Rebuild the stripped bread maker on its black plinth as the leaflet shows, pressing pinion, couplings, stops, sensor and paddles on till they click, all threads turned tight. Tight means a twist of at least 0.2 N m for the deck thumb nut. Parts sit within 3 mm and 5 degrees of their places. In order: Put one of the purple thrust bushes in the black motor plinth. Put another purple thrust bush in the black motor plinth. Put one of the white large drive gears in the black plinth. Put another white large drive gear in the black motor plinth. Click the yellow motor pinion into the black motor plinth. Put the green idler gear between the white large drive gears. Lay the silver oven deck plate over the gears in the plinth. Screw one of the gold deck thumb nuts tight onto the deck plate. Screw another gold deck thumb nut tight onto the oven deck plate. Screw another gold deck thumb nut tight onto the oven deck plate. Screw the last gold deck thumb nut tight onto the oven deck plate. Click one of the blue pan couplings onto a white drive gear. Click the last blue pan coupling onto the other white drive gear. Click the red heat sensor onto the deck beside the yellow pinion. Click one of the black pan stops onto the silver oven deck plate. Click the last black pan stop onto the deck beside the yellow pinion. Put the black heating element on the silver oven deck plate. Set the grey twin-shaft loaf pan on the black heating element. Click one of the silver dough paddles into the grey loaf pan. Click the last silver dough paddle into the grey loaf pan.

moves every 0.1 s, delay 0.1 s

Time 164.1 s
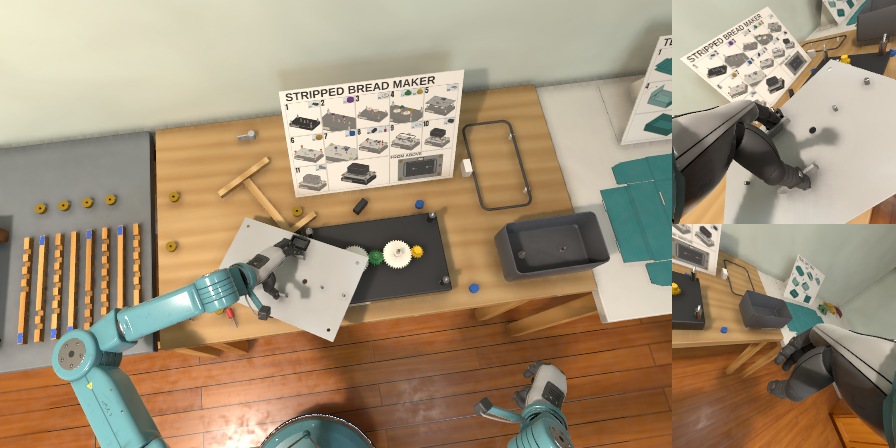C572 R583729251500600500568500573026t515526625i524567626m507567626e617705185 L469765310520598490461499408094t515500625i521390622m503390623e384733268

L524487503506494514500e538487526
L533490506505492511500e548487527
L542492509503489508500e556490525
L546496510502487504500e559493520
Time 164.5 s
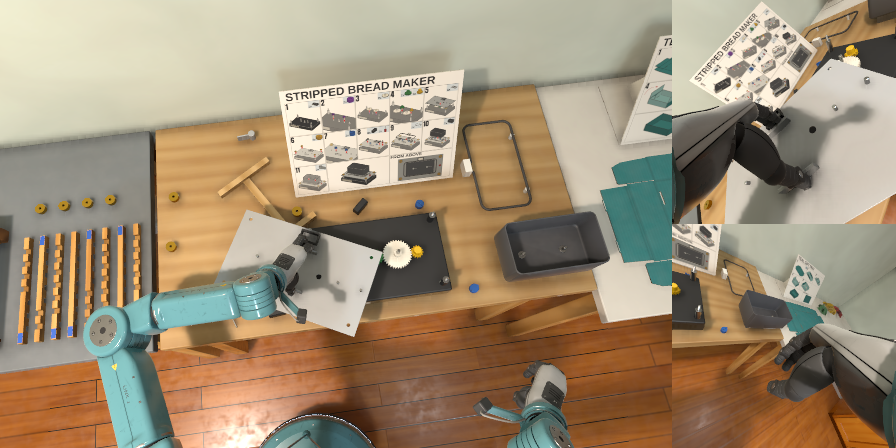C572 R583729251500600500568500573026t515526625i524567626m507567626e617705186 L480761312503600499470499405094t516500625i521390622m504390623e403729279

L547497511501486501500e558495514
L546499511501486500500e557496509
L547499512501486500500e557495504
L546500511501487500500t501458495e556494499
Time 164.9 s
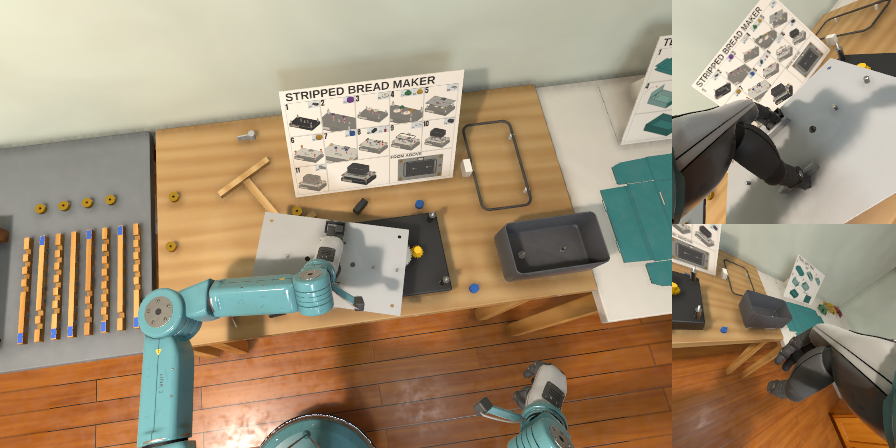C572 R583729251500600500568500573026t515526625i524567626m507567626e617705186 L499761317500600500490500400094t516500625i521390622m504390623e428727283

L544499510501487500500e556494495
L538499510501489499500e550494492
L532500508500491499500e542495490
L523498506501493499500e531493491
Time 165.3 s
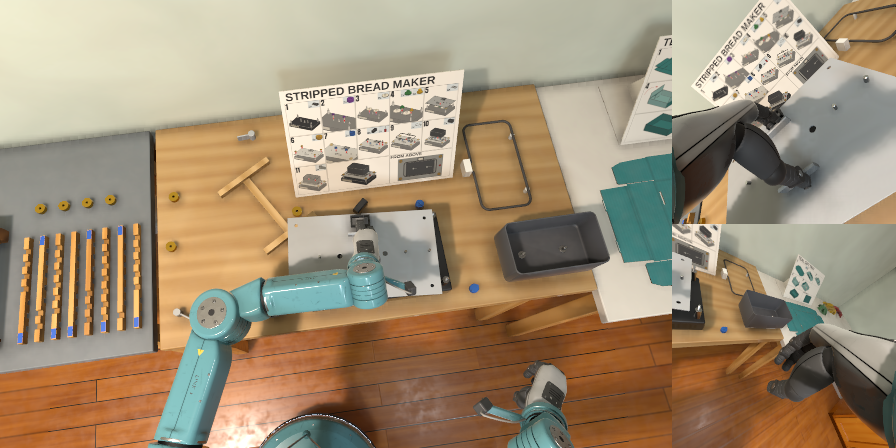C572 R583729251500600500568500573026t515526625i524567626m507567626e617705185 L517762321500600499508499400094t516499625i521390622m504390623e450725279

L516498504501495500500e520493492
L508498503e511495496
Le503498499
hold
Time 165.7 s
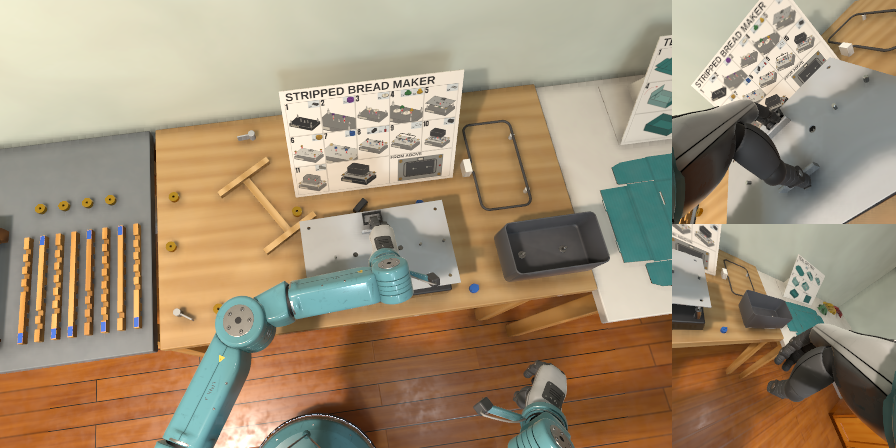C572 R583730251500600500568500573026t515526625i524567626m507567626e617705186 L523762322500600500514500401094t516499625i521390622m504390623e456723277

hold
Lt500459495i500524505m501515501
hold
hold
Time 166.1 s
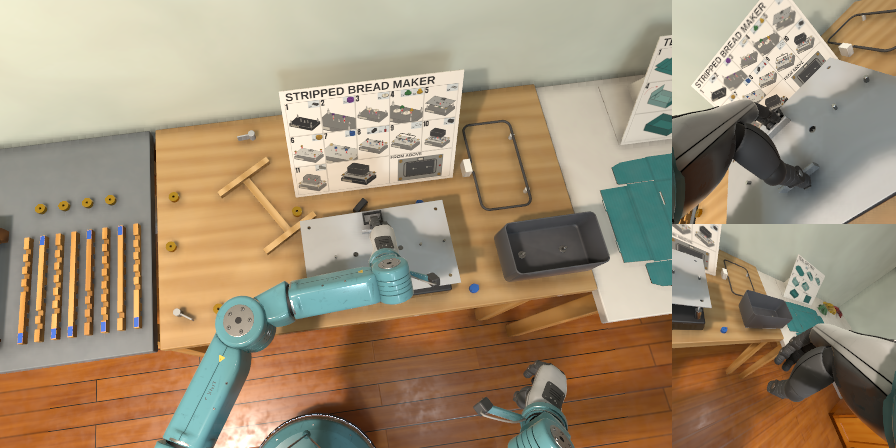C572 R583729251500600500568500573026t515526625i524567626m507567626e617705186 L523762322501600500514500401094t516499625i521390622m504390623e456723277

L500499500500500501500
L499500499500501503500e502496499
L499501499500501503500e502494499
hold
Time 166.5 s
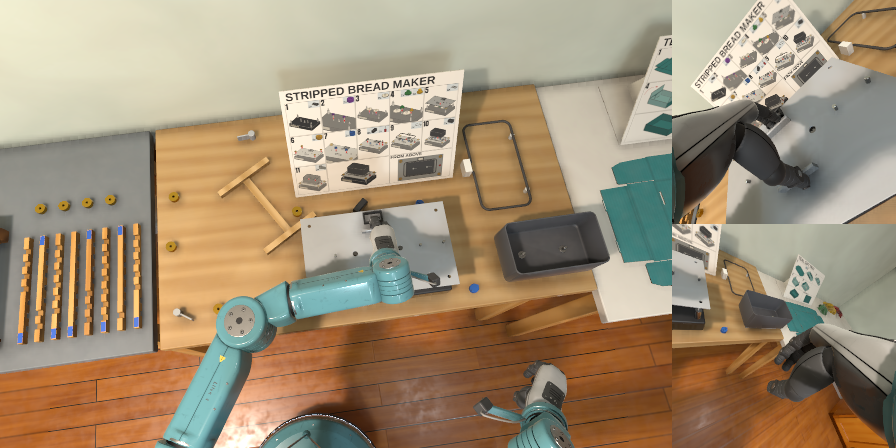C572 R583729251500600500568500573026t515526625i524567626m507567626e617705186 L522762322498600500513500401094t515499625i522390622m505389623e456722277

hold
hold
L500499499
L500501499
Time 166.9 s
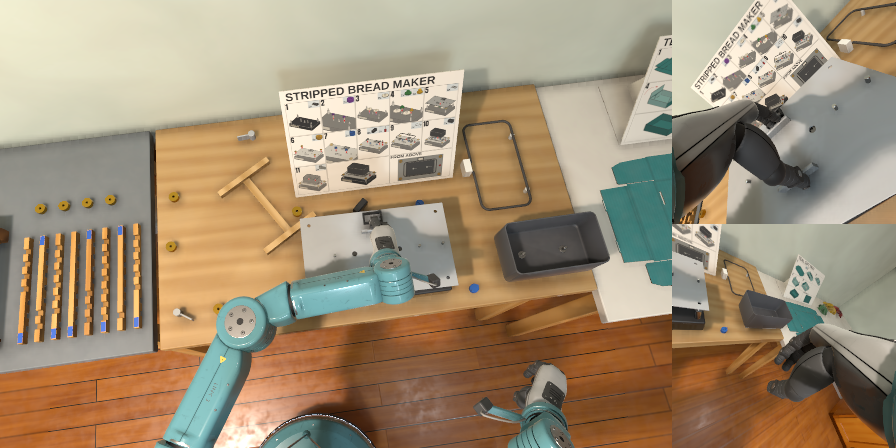C572 R583729251500600500568500573026t515526625i524567626m507567626e617705185 L522763322498600500513500401094t515499625i522389622m505389623e456722277

L500503500e500498500
L500504500e500498500
L500503500t503460496m499516502
L500503500
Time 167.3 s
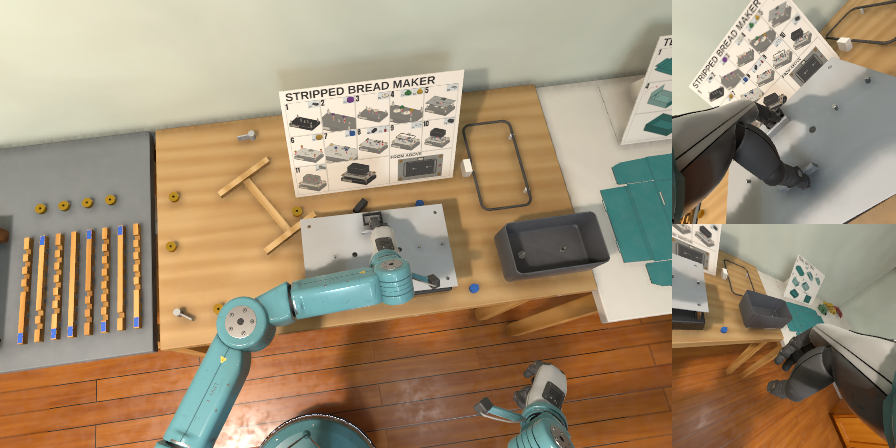C572 R583729251500600500568500573026t515526625i524567626m507567626e617705185 L522764322498600500513500401094t515499625i522389621m504389623e456722277

L500505500
L500507500
L500508500
L500499501500500500500
L500499500
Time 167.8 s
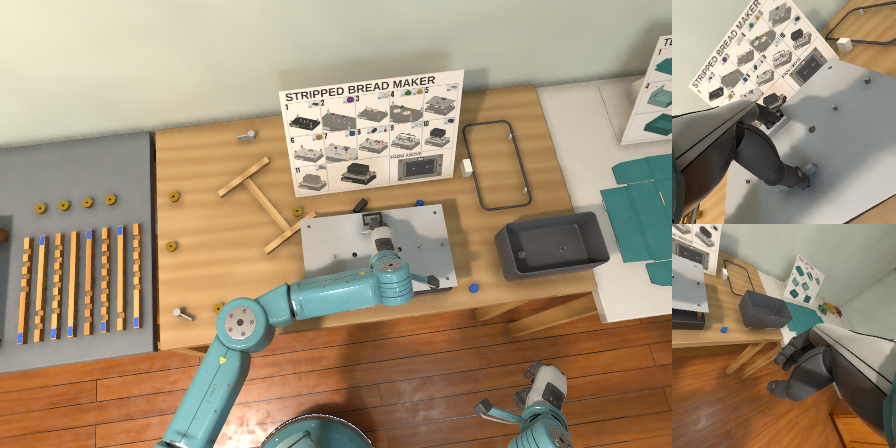C572 R583729250500600500568500573026t515526625i524567626m507567626e617705185 L522765322498600500513500401094t515499625i522389621m504389623e456722277

hold
hold
hold
hold
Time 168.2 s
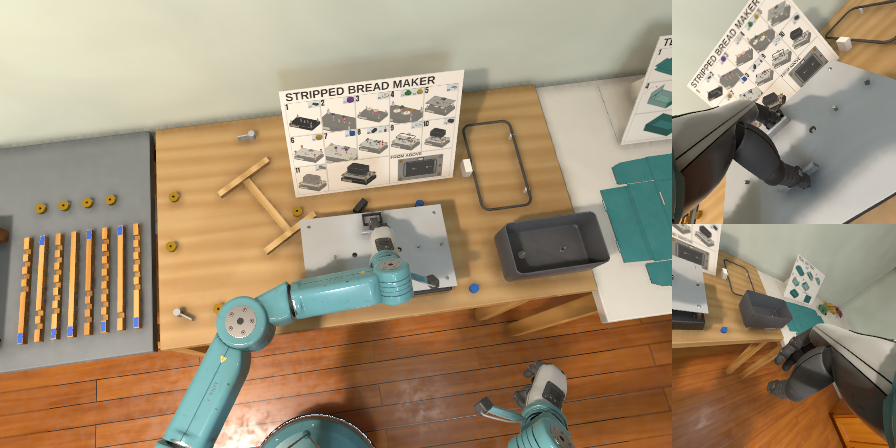C572 R583729251500600500568500573026t515526625i524567626m507567626e617705185 L522765322498600500513500401094t516499625i521390621m504390623e456722277

hold
L500498499500500501500
L500500499
L500501500
L499501500
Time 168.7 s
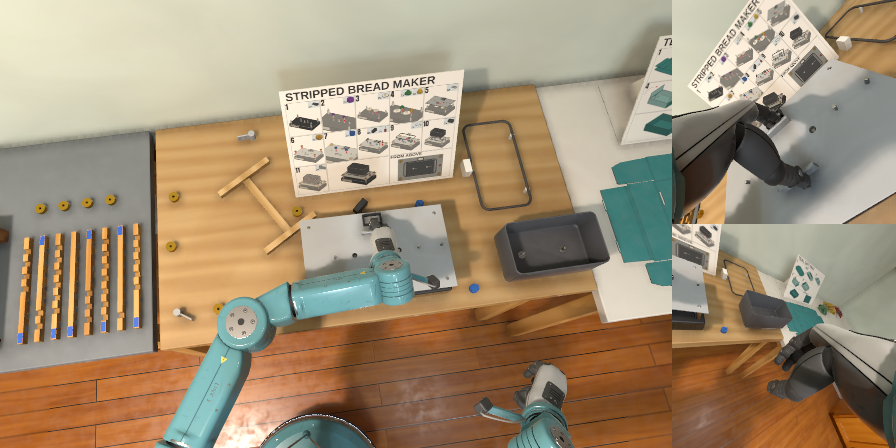C572 R583729251500600500568500573026t515526625i524567626m507567626e617705185 L522765322497600499513500401094t516499625i521390621m504390623e456722277

L499501500
L500501500
L500501500
L500501499
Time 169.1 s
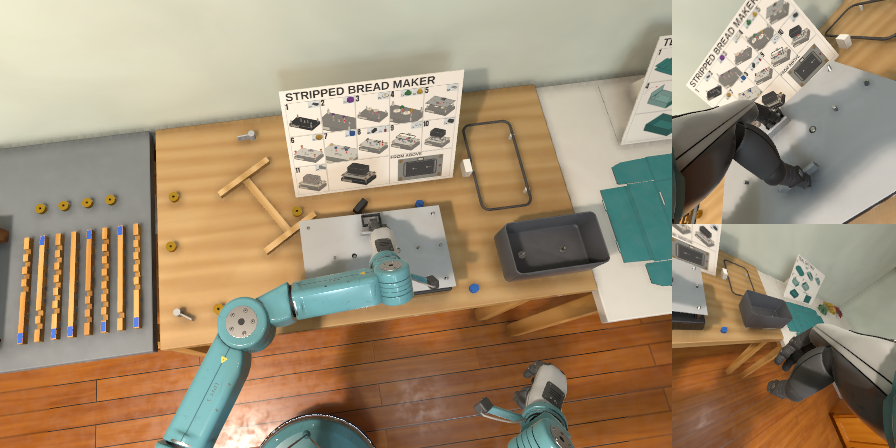C572 R583729251500600500568500573026t515526625i524567626m507567626e617705185 L522766322497600499513500401094t516499625i521390621m504390623e456723277

L500501500
L500501500
L500501500
L500501500
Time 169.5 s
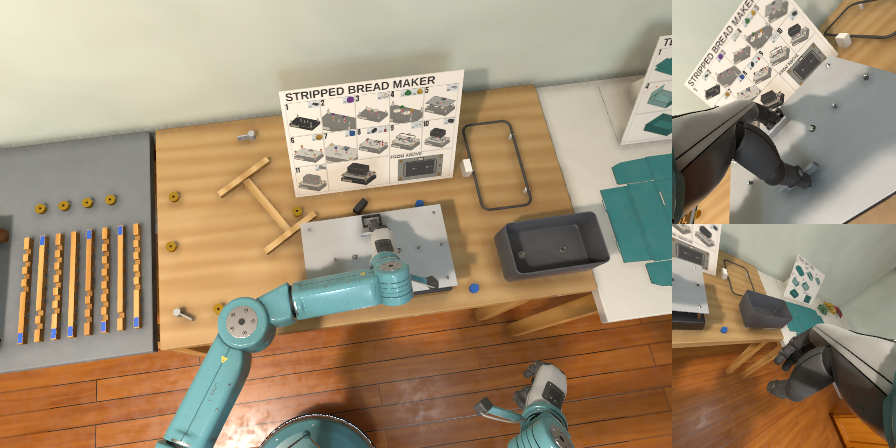C572 R583729251500600500568500573026t515526625i524567626m507567626e617705185 L522768322497600500513500401094t516499625i521390621m504390623e456724277

L500501500t500459495i499523505
L499501499
L499501499
L499501500
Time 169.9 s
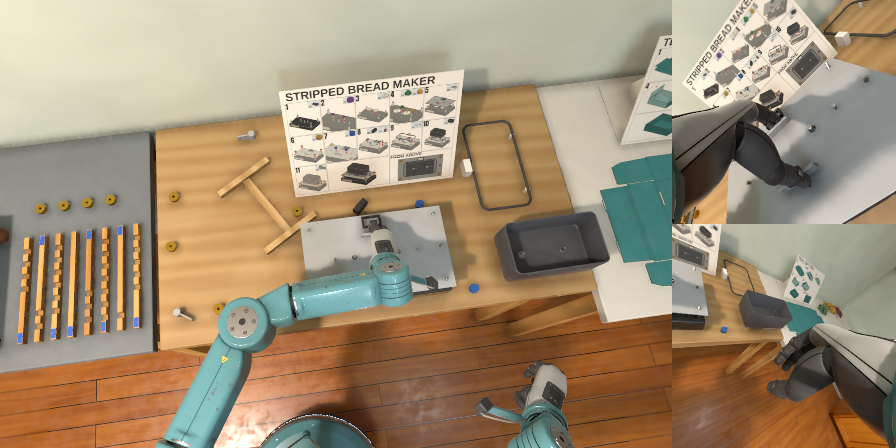C572 R583729251500600500568500573026t515526625i524567626m507567626e617705185 L522769322497600500513500401094t516499625i521389621m503390623e456724277

L500501500
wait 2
L499500500
L500499501
hold
L500498499
hold
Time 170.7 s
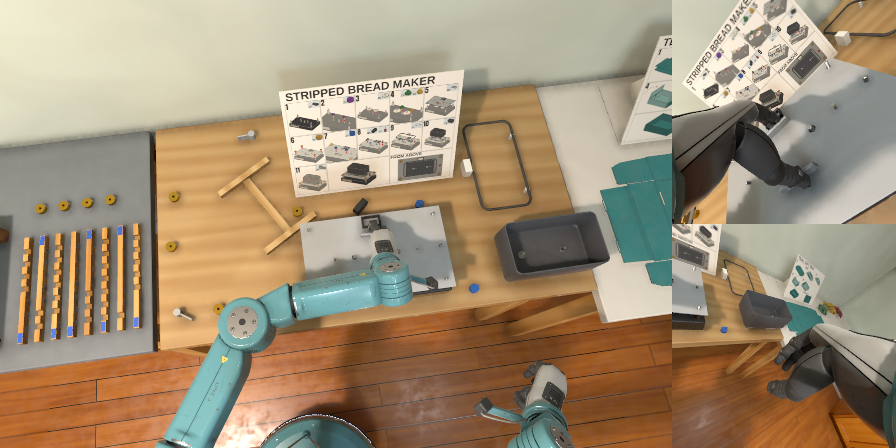C572 R583729250500600500568500573026t515526625i524567626m507567626e617705185 L522769322497600500513500401094t516499625i521389621m503390623e456724277

L500497499
L499496500
L499497500
L500499500t499460496m501516502
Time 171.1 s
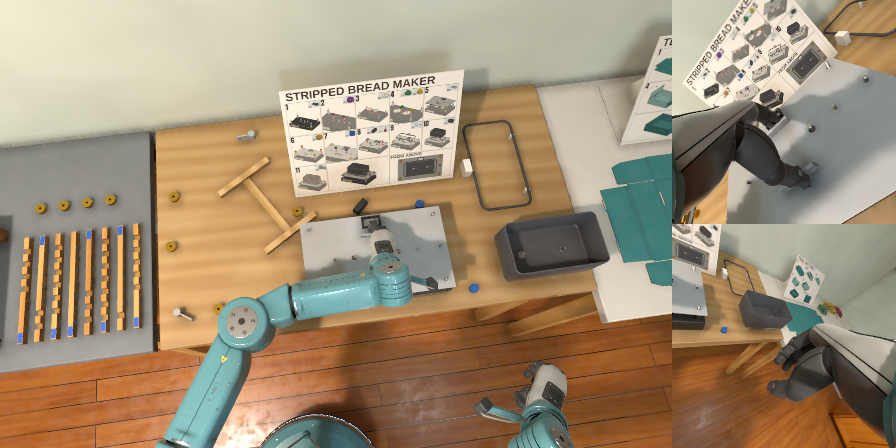C572 R583729251500600500568500573026t515526625i524567626m507567626e617705185 L522768322497600499513500401094t516498625i521389621m503390623e456724277

L500501499
L500501499
L499502500
hold
L499501499
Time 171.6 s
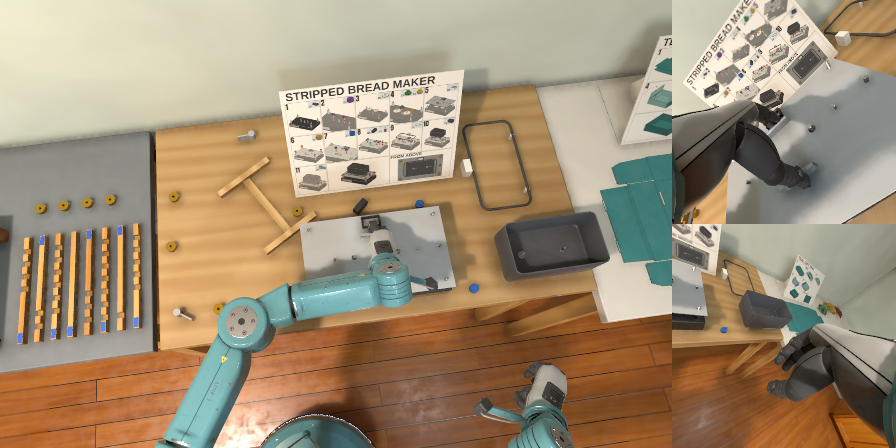C572 R583729250500600500568500573026t515526625i524567626m507567626e617705185 L522769322497600500513500401094t516498625i521389621m504389623e456725277

L499500501
L499499502
hold
L500498502
L499498501
L499499500
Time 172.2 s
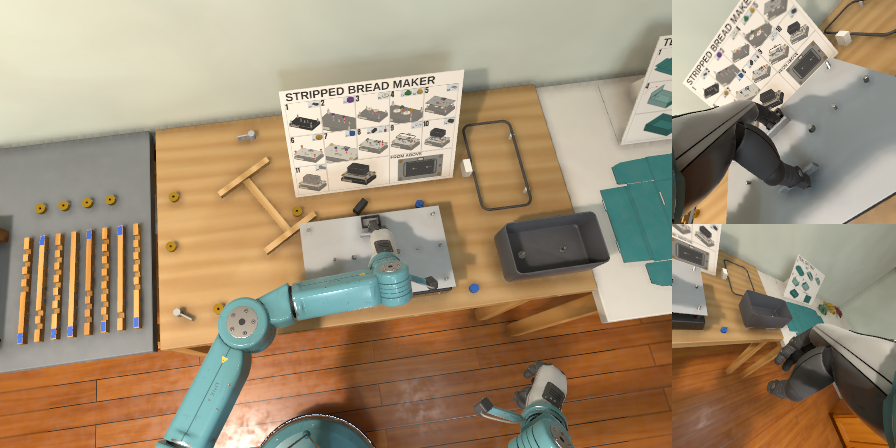C572 R583729250500600500568500573026t515526625i524567626m507567626e617705185 L522769322497600499513500401094t516499625i521390621m504390623e456724277

hold
L500500500
L500501500
hold
L500500501
L502499501
hold
L502498501
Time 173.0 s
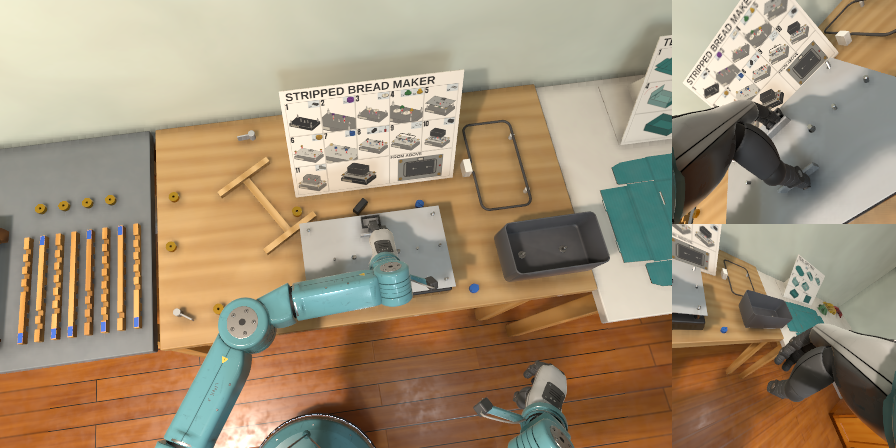C572 R583729250500600500568500573026t515526625i524567626m507567626e617705185 L522769322497600499513500401094t515499625i520390621m503390623e457725277

L502497500
L501498499
L500499499
hold
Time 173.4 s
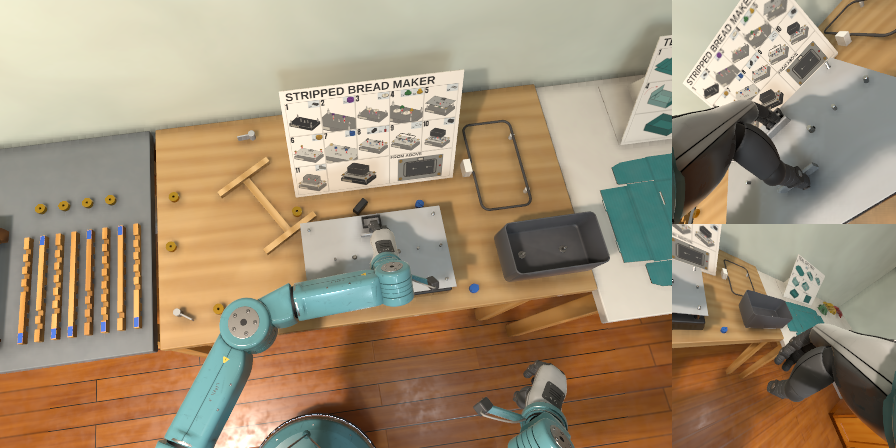C572 R583729251500600500568500573026t515526625i524567626m507567626e617705185 L523769322497600500513500401094t515499625i521390621m504390623e457725277

L500500500
L500501500
hold
L501500500
L501499499t500459495i501523505
L500499498
hold
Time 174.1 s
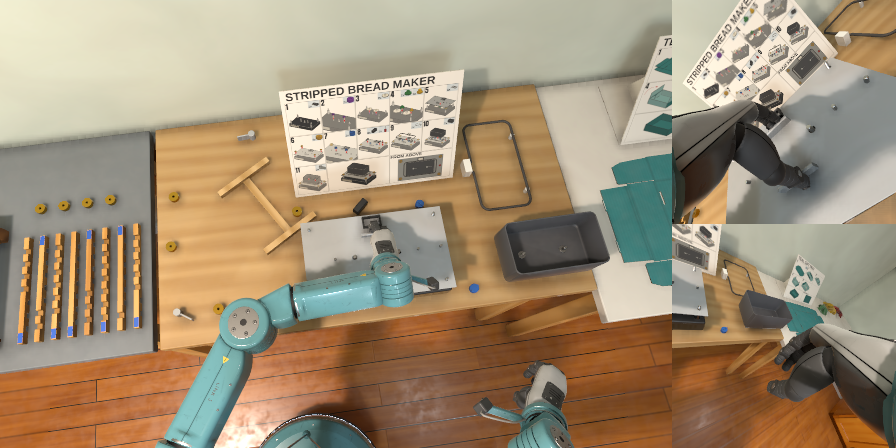C572 R583729251500600500568500573026t515526625i524567626m507567626e617705185 L523769322497600500513500401094t515499625i521389621m504389623e457725277

L499497498
hold
L499497499
L498496499
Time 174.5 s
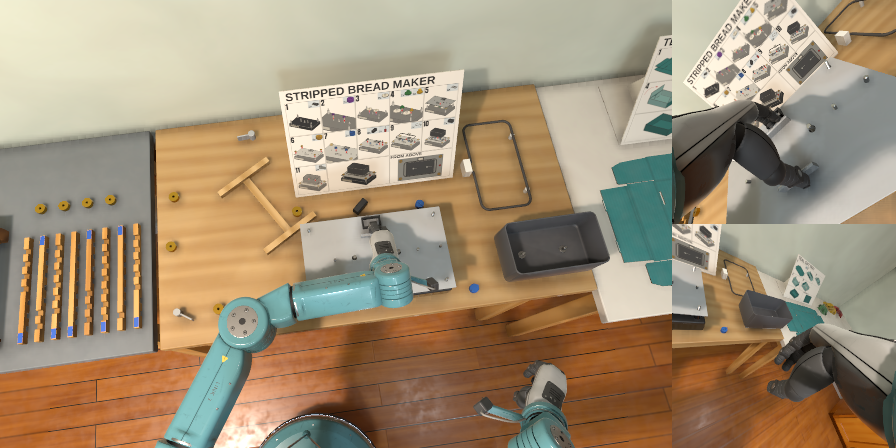C572 R583729251500600500568500573026t515526625i524567626m507567626e617705185 L522769322497600500514500401094t515498625i522389621m504389623e456725277

L498497500
L499499500
L499501500
L499501500
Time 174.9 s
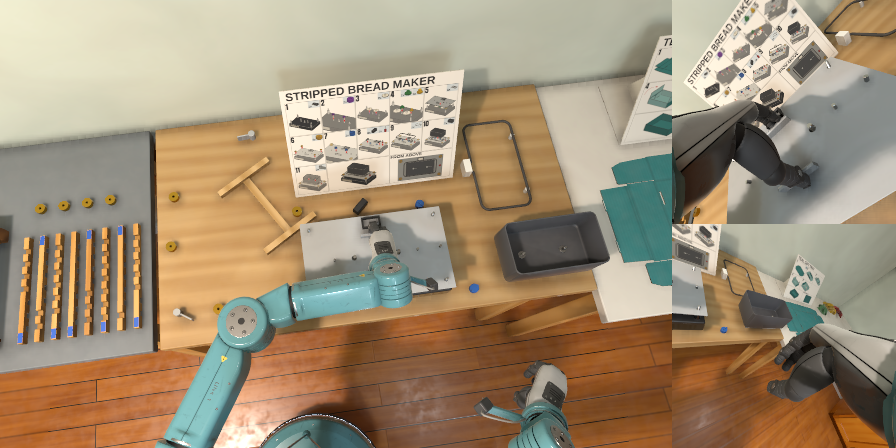C572 R583729251500600500568500573026t515526625i524567626m507567626e617705185 L522769322497600500513500401094t516498625i522389621m504389623e456725277

L499502500
hold
L498500501
L498499502
L497499502
hold
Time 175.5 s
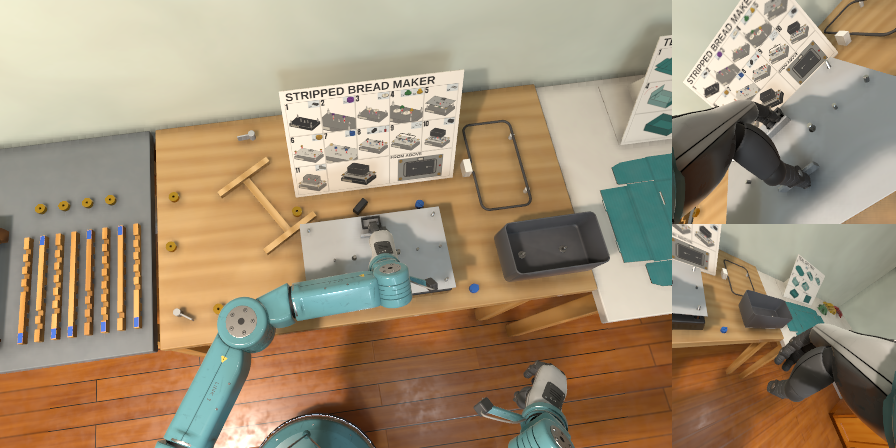C572 R583730250500600500568500573026t515526625i524567626m507567626e617705185 L522769322497600500513500401094t516498625i522389621m504389623e456725277

L498498502
L499498502
L500499501
L500500501
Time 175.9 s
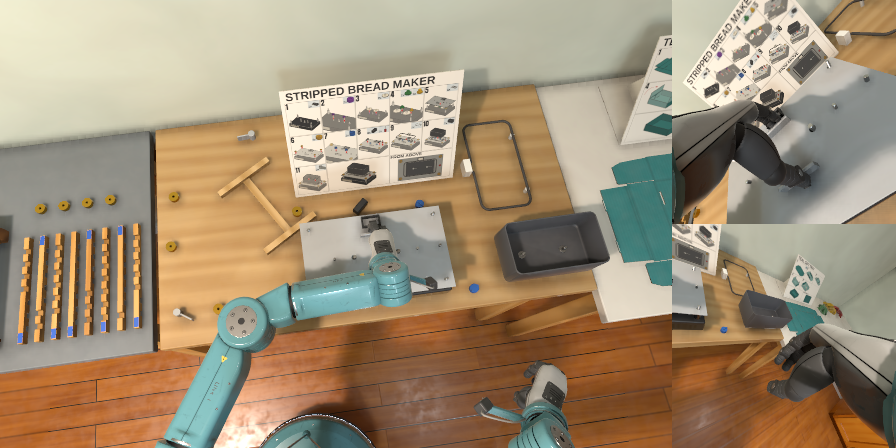C572 R583729251500600500568500573026t515526625i524567626m507567626e617705185 L522769322497600500513500401094t516498625i522389621m504389623e456725277

hold
L499501500
L499501501
L499499503
hold
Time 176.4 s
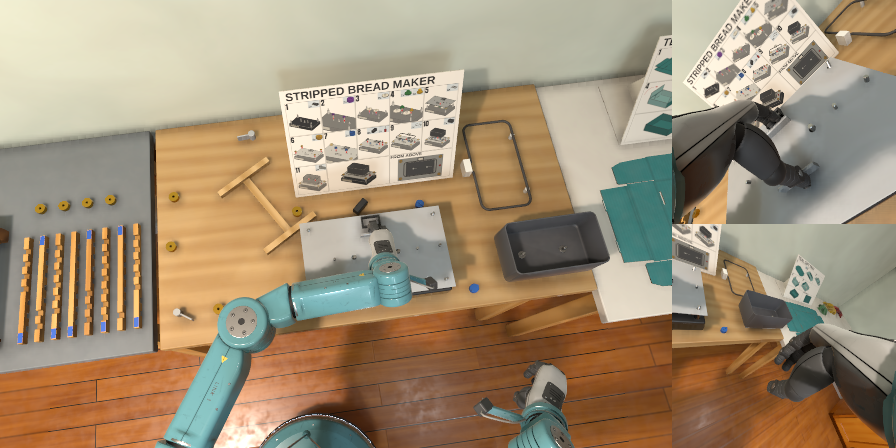C572 R583729250500600500568500573026t515526625i524567626m507567626e617705185 L522769322497600500513500401094t516499625i522390621m504390623e456725277

L499500500
L499500499
L499501499
hold
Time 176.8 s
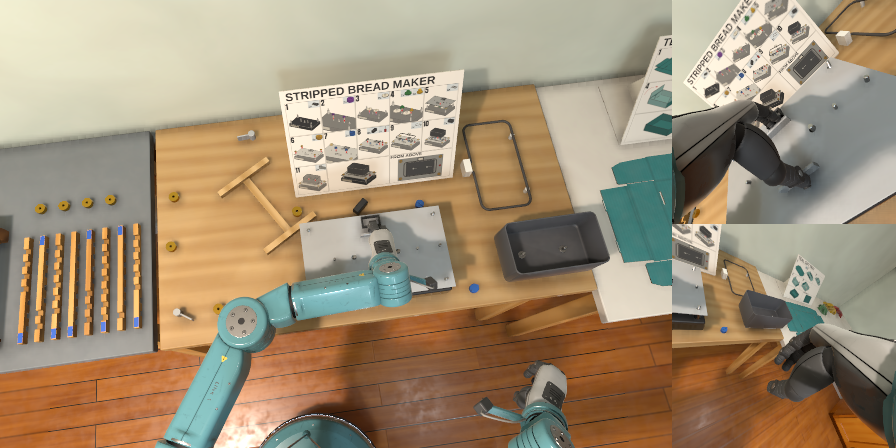C572 R583729251500600500568500573026t515526625i524567626m507567626e617705185 L522769322497600500513500401094t516499625i522389621m504390623e456725277

hold
L500500501
L500499501
L499499500
hold
L500500500
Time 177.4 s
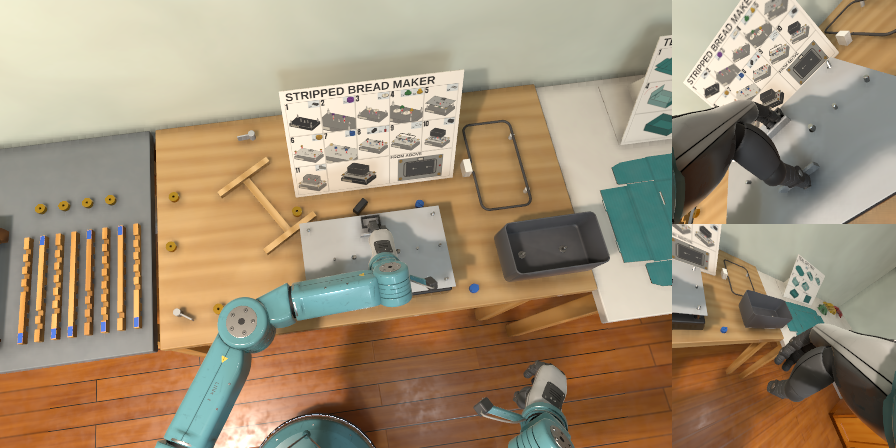C572 R583729251500600500568500573026t515526625i524567626m507567626e617705185 L522769322497600500513500401094t516499625i522390621m504390623e456725277

L500501500
hold
L500500501
L501499502
L502499503
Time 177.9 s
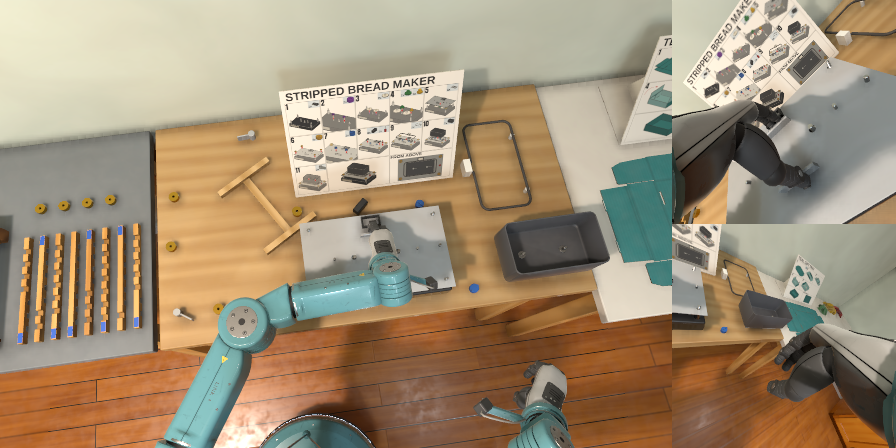C572 R583729250500600500568500573026t515526625i524567626m507567626e617705185 L522769322497600500513500401094t516499625i522390621m504390623e456725277

L503498503
L501498500t500458495i500522505m501514501
L499498500
L499499500
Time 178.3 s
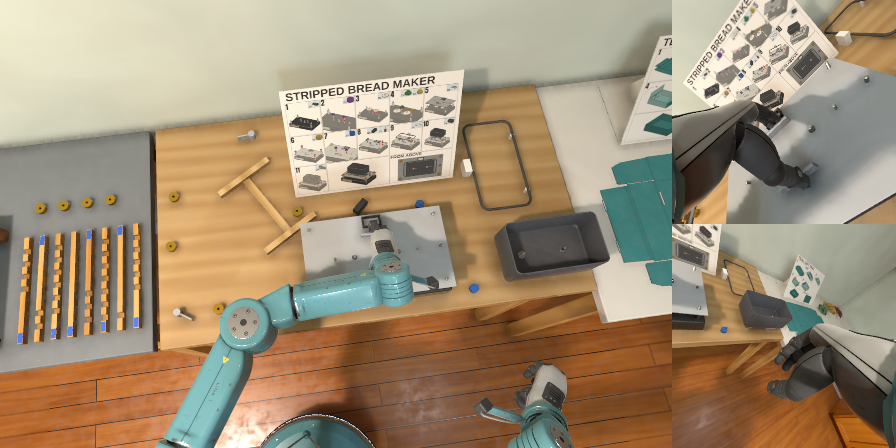C572 R583729251500600500568500573026t515526625i524567626m507567626e617705185 L522769322497600500514500401094t515499625i521390621m504390623e456725277

L499500500
hold
L500501500
L501500501
L502499501
L503499501
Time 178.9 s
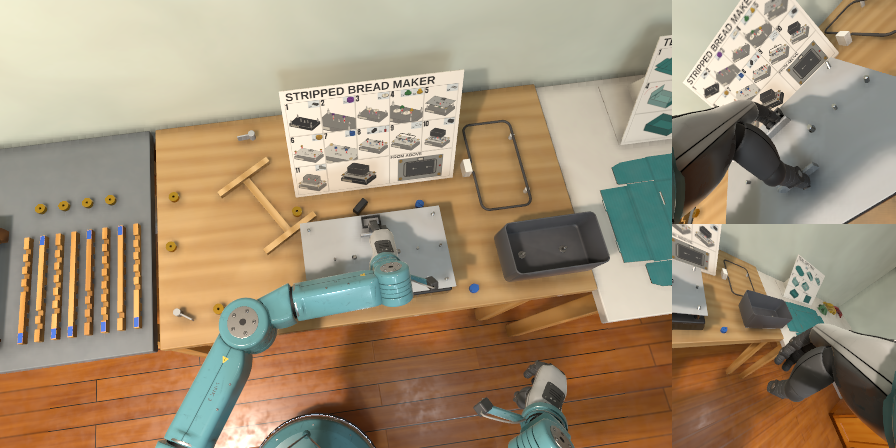C572 R583729250500600500568500573026t515526625i524567626m507567626e617705185 L522769322497600500514500401094t515499625i521390621m504390623e457725277

L503498500
L502497500
L501498500
L500499500
